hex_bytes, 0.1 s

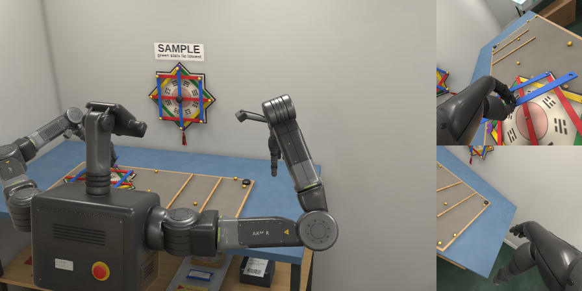R 156 575 1206, 0 100 0, 28 0 96, 96, tips 15 -12 123, 21 106 124, 4 106 125, -13 107 122, -28 104 102. L -457 771 1623, 3 100 -2, -100 3 7, 0, tips 15 -42 123, 24 -54 125, 7 -58 125, -10 -43 56, -22 -42 51. Base. Camera 853, -1 39 92, 100 3 0

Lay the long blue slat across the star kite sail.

80080080080080080000080080080080080080080080080080080080080080080081687281F7FA81586BFFF800800800800800800800800800800800800800800800800800800
